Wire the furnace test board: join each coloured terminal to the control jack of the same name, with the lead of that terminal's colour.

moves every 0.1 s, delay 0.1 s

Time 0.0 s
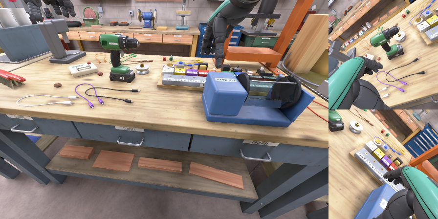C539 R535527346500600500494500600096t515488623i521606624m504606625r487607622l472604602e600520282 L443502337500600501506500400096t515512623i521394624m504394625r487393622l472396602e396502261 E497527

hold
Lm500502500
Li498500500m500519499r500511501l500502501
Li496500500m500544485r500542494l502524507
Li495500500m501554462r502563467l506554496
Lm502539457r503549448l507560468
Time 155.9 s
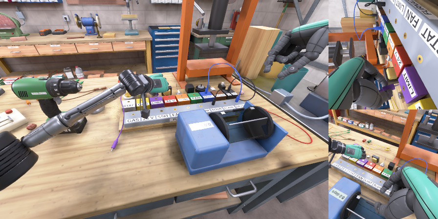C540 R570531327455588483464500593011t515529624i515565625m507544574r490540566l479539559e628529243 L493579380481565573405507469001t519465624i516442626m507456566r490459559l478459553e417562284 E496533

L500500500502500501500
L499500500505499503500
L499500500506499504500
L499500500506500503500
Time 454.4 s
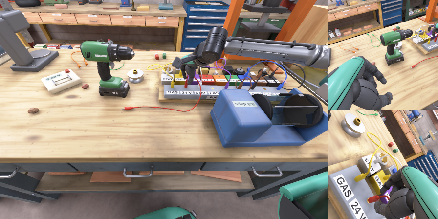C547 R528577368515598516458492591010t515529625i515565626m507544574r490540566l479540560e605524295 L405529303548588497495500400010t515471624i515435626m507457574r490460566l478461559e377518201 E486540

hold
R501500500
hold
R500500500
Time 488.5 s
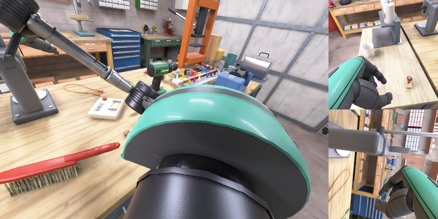C536 R411537373511561579402493519000t515536624i516557626m507543574r490540566l479540559e495559345 L389532182527588540583500444010t515471624i515435626m507457574r490460566l478461559e462521107 E426534

R525519540496511500500t500504500i501495500
R526519541496511500500t500504500
R526520541496511500500t500504500
R525520541496510501500t500503499i500495498
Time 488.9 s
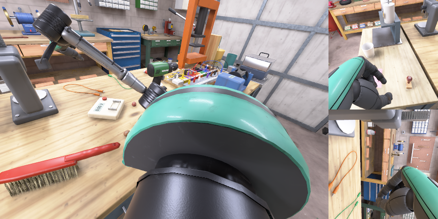C536 R422546391524566572407495535000t515539625i517552626m507543574r490540566l479540559e505560348 L389532182527588540583500444010t515471624i515435626m507457574r490460566l478461559e462521107 E426534

R525520541496510501500t501512496i502486495m500500498r500500498l500500499
R526519541496511501500t500505498i501494498m500500497r500500497l500500497
R525519541496511501500m500500497
R525520541496510501500t500503499i500498499m500500497r500500497l500500498
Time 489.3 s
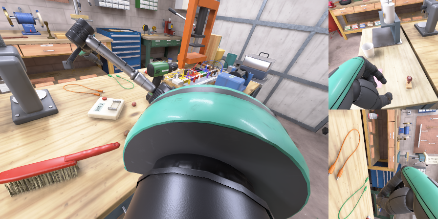C536 R433555408533570563414496550000t515539625i517550625m507543572r490540564l479540557e511560349 L389532182527588540583500444010t515471624i515435626m507457574r490460566l478461559e462521107 E426534

R525521541497510501500i501500500r499501499
R525522540497511502500t500504499i500501500m500500501r499500501l500500501
R525524539496511502500r500500502
R523527537496510502500m500500502l500500502
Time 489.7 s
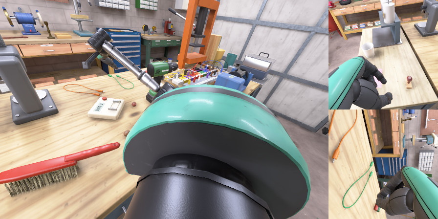C536 R443563424540574554421498562000t515538625i517550625m507543570r490541562l479540556e513559349 L389532182527588540583500444010t515471624i515435626m507457574r490460566l478461559e462521107 E426534

R522530535497510502500t500503499m500500502r500500501
R520533532498510502500r500500501
R517533528498510502500
R512527521498508502500t500504499
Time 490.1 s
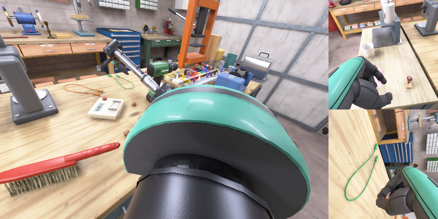C536 R453577439546578542432500573000t515538625i517550625m507543573r490540564l478540558e511560349 L389532182527588540583500444010t515471624i515435626m507457574r490460566l478461559e462521107 E426534

R508519514499505501500
R503510507
hold
hold
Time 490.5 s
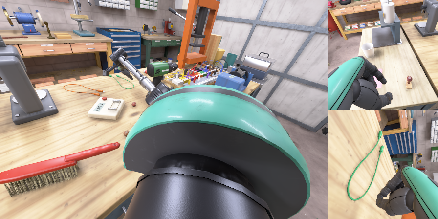C536 R457586445548580537439500579000t515538625i517550625m507543573r490540565l478540558e507560348 L389532182527588540583500444010t515471624i515435626m507457574r490460566l478461559e462521107 E426534

Rt500503499
hold
hold
Rt500504499
Ri500501500
hold
hold
Rt500503499
hold
hold
Rt500504499
Rm500500499
hold
Rr500500499
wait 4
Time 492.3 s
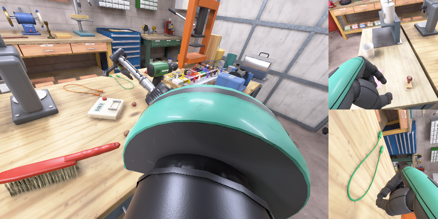C536 R457586445548580537438500579000t515538625i517549625m507543572r490540564l478540558e507560348 L389532182527588540583500444010t515471624i515435626m507457574r490460566l478461559e462521107 E426534

Rt500503498
Ri500502500
Rt500504499i500501500
Rt501505498i501500499m500500499r500500499l501500499
R500505501m500500498r500500498l501500498
R498515502t500505498m500500497r500501498l500500498
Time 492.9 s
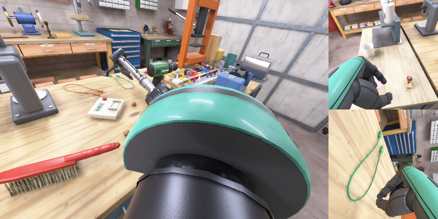C536 R457586445547580537438500579000t515538624i518549625m507543571r490540563l479540558e507560348 L389532182527588540583500444010t515471624i515435626m507457574r490460566l478461559e462521107 E426534

R496523503r500501498l500500498
R495527504t500505499
R496525503
R498518501500500501500
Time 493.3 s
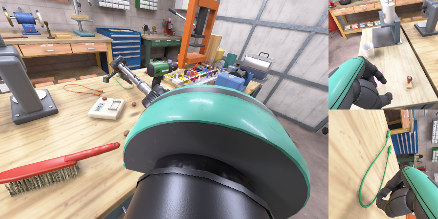C536 R455597447548580537439500579000t515538624i518549625m507543569r490541561l479540555e503562347 L389532182527588540583500444010t515471624i515435626m507457574r490460566l478461559e462521107 E426534

R499510500
R501504500
R501503500t500505498i500501500
Ri500501500
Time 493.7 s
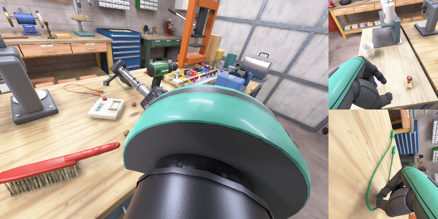C536 R455599447547580537438499579000t515538624i518549625m507543569r490541561l479540555e503563347 L389533182527588540583500444010t515471624i515435626m507457574r490460566l478461559e462521107 E426534

hold
R504502498t500504499
R510501491i500502500
R516500485i500501500
R518500480
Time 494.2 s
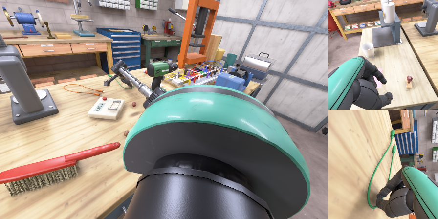C536 R458599445547580537438499579000t514538624i518549625m507543569r490541561l479540555e511565347 L389533182527588540583500444010t515471624i515435626m507457574r490460566l478461559e462521107 E426534

R517500475499498500500t501513495i502490495
R514500471499497501500t503524490i504479489m500501498r500500499l500501499
R511500469499496502500t504529487i504475485m500500497r500500497l500501498
R509501468499495502500i504476485m500500497
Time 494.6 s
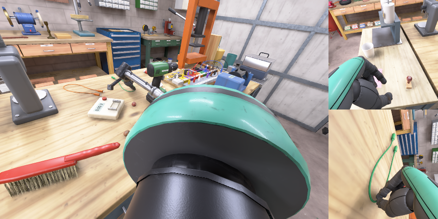C536 R464599434544581539436498577000t512540623i518547624m507544568r490541560l478540555e528567346 L389532182527588540583500444010t515471624i515435626m507457574r490460566l478461559e462521107 E426534

R509500468499495502500t507527488m500500497r500501497l500501498
R510499468499495502500t508527488l500501498
R510499469499496502500m500501498r499501498l500501498e524511486
R509499474499497502500i505475486r499501499
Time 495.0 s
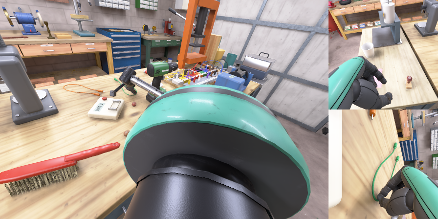C536 R468599420538583541430496572000t509543623i517547624m507544564r490542557l478542552e541572341 L389532182527588540583500444010t515471624i515435626m507457574r490460566l478461559e462521107 E426534

R506499481499497501500m500501499
R503500491t509526489
Ri505474485
R500500500t509518492i503485491
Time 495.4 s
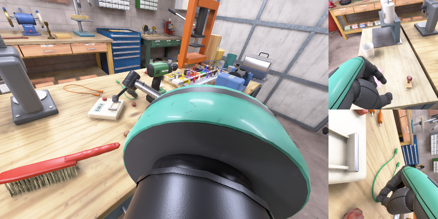C536 R470599414536583542428496569000t509551620i519537620m507545563r490543556l478542551e544574338 L389533182527588540583500444010t515471624i515435626m507457574r490460566l478461559e462521107 E426534

Ri503486491
R504500497
R511500491i503484490
R518500485
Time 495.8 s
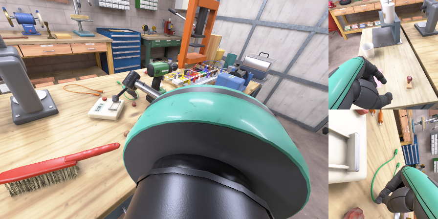C536 R470599413536583542428496569000t509551620i519537620m507545563r490543556l478542551e544574337 L389533182527588540583500444010t515471624i515435626m507457574r490460566l478461559e462521107 E426534

R522500481
R524500478
R524500476
R524500475
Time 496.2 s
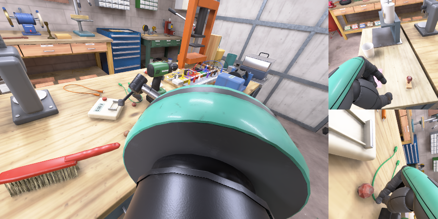C536 R480599404535583542428496569000t509552620i519537620m507545563r490543556l478542551e554580327 L389533182527588540583500444010t515471624i515435626m507457574r490460566l478461559e462521107 E426534

R524500474
R524500474e522504475
R525500474499500501500
R526500474496500503500t506492504i498512505m500499503r500499502l501499502
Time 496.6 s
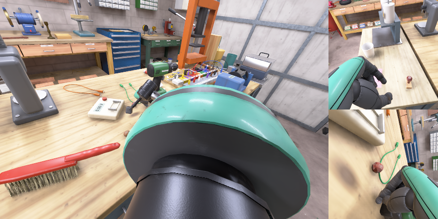C536 R490599394536583542428496569000t509552620i519537620m507545563r490543556l478542551e561582318 L389533182527588540583500444010t515471624i515435626m507457574r490460566l478461559e462521107 E426534

R528499475493499505500t505491505i498513504m500498506r500498505l501498504
R529499477491499507500t506491505i499512503m500498507r500498506l501498505
R529500480489499508500t506494504i499509502m500499506r500499506l501499505
R527500482488498509500i500508502m500500505
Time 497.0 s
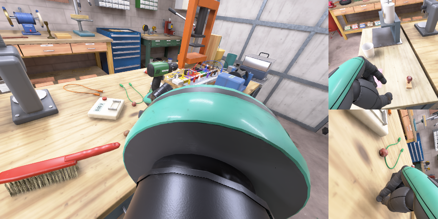C536 R503599382527590534427496569000t507546623i518543623m507543569r490541562l479540556e571584299 L389532182527588540583500444010t515471624i515435626m507457574r490460566l478461559e462521107 E426534

R526500482487498509500i500508501r500500503l500500502
R527500482487498509500m500500503
R527500483487499509500t505497501l500500501
R526500483488499510500t505499500i501505501
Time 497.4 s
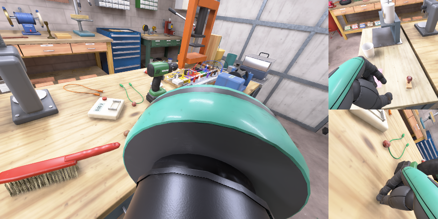C536 R513599374515597519426498567000t508545624i519545622m507545572r490540565l479539559e573584291 L389532182527588540583500444010t515471624i515435626m507457574r490460566l478461559e462521107 E426534

R526500483488498510500t505500500i501502501m500499500r500500499l500500499
R524500484489498508500m500499498r500500497l500500498
R519500487490499506500t504498501m500500497l501500497
R513500492493500504500m500500497r500500497
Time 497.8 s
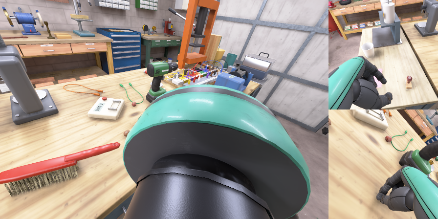C536 R524599366500600501424499565000t509548623i520545622m507544572r490540564l478540558e575583281 L389532182527588540583500444010t515471624i515435626m507457574r490460566l478461559e462521107 E426534

R506500497497500502500t503498501i501503502m500500497r500501498l500501498
Rr500501498
Ri501503501l500500499
hold
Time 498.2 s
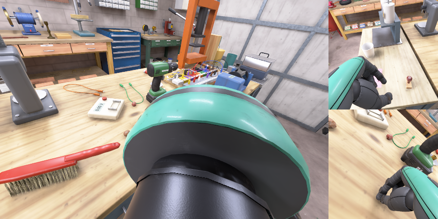C536 R526599364497600497424500565000t509548623i521545622m506544569r490541561l478540555e575583280 L389532182527588540583500444010t515471624i515435626m507457574r490460566l478461559e462521107 E426534

hold
hold
R499502499
hold
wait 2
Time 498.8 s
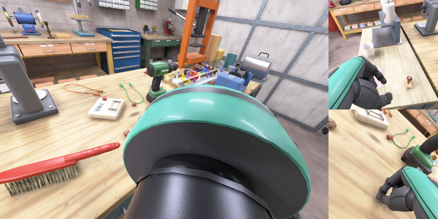C536 R526599364497600497424500565000t508548623i521546622m506544569r490541561l478540555e575583280 L389532182527588540583500444010t515471624i515435626m507457574r490460566l478461559e462521107 E426534

R495493502502500498500t502497501i501500500
R490485504506501495500t502492501i500507502m500499501r500500502l501500502
R481481509510501492500t502486502i500513503m500499504l500500503
R473482514512501489500t502485502i499516503m500500505r500500502l500500503
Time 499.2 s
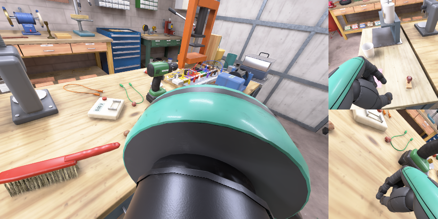C536 R522594366504600505425500566000t510541624i521552624m507543571r490541562l479540557e576582284 L389532182527588540583500444010t515471624i515435626m507457574r490460566l478461559e462521107 E426534

R466489520513502488500t502491501i498510501r500500502
R462497523514502488500t502497500i498504500r500500502l500500501
R460500524514502488500i498500500r500500502l500500501
R459500525514502488500
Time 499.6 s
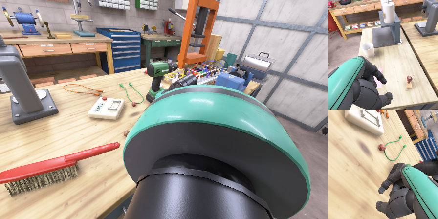C536 R509592375520596521426500568006t512532625i519562625m507544574r490541564l478540558e576579296 L389532182527588540583500444010t515471624i515435626m507457574r490460566l478461559e462521107 E426534

R458501527513501489500t501500500i498499501r500499501e484484553
R458501529512501490500t501500500r500499501l501499501
R459501533508501492500t501500500
R461501536505500496500t501500500i499499500
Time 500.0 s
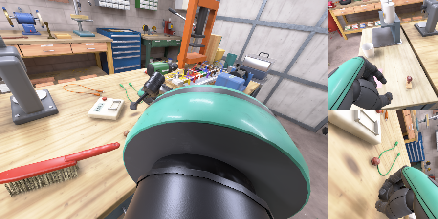C536 R490592389537585537428501570005t513532625i517561626m507544574r490540566l479539560e565572325 L389532182527588540583500444010t515471624i515435626m507457574r490460566l478461559e462521107 E426534

R463501539503500499500
R466502538501500500500t501501500e471479534
R474508531i499500500
R482515521
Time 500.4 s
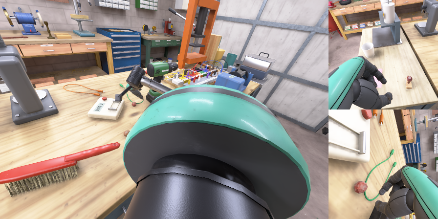C536 R476593405539583539428501570004t514533625i516560626m507544574r490540566l479539560e553563339 L389532182527588540583500444010t515471624i515435626m507457574r490460566l478461559e462521107 E426534

R491518511
R498517504
R501511500
hold
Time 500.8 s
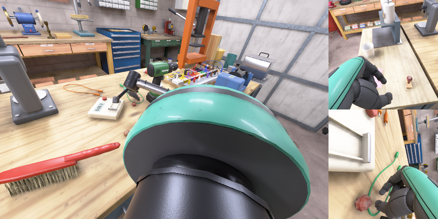C536 R473599408538584540428500570004t514533625i515561626m507544574r490540566l479539560e551563341 L389532182527588540583500444010t515471624i515435626m507457574r490460566l478461559e462521107 E426534

hold
Ri500499499
R501502499
R506502494500500500500
R513502489t501500500
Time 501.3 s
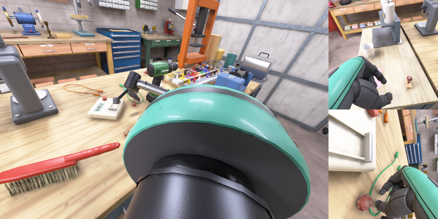C536 R474599407538583540428499570003t514534625i515561625m507544574r490540566l479539560e552564339 L389532182527588540583500444010t515471624i515435626m507457574r490460566l478461559e462521107 E426534

R517502485500500501500
R517502484t502499500i500499500
R517502485501500501500t502498500e517506484
R517502485t502497500e517506483
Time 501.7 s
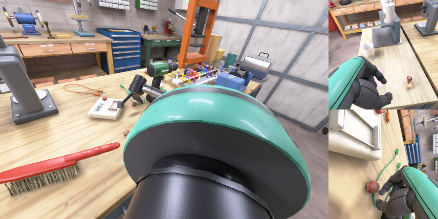C536 R480599400536583542428497569001t514536624i516560625m507544574r490540566l479539560e559568333 L389532182527588540583500444010t515471624i515435626m507457574r490460566l478461559e462521107 E426534

R518502483t502496500e516507482
R518501481500501500500
R518502479t502496501
R518502477499500501500
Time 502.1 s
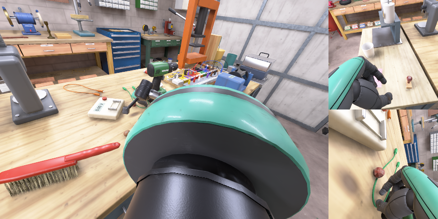C536 R487599394536583542428496569002t514534623i516560625m507544574r490540566l479539560e564570327 L389532182527588540583500444010t515471624i515435626m507457574r490460566l478461559e462521107 E426534

R519501475497499502500t502502500i501495499m500500499r500500499l500500499
R519501474495499503500t501505499i501492498m500500497r500500497l500500497
R517501477493498505500l501500497
R516501480492498507500i501497499m500500497r500500497e515501472
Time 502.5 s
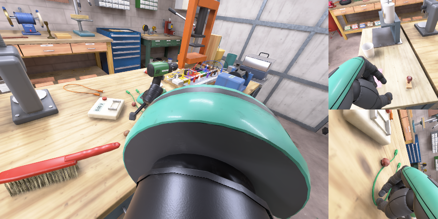C536 R494599382530587538427495568000t515539622i517554624m507544572r490540564l479539557e573573313 L389532182527588540583500444010t515471624i515435626m507457574r490460566l478461559e462521107 E426534

R514501483491498508500t501499501i500501500m500500497r500500497l501501497
R513501486490497507500t501497501m500500497
R511501488491497506500i499502501r500501499l500501499e506504479
R509501490493498505500t500495502m500499500l500500501e503507481
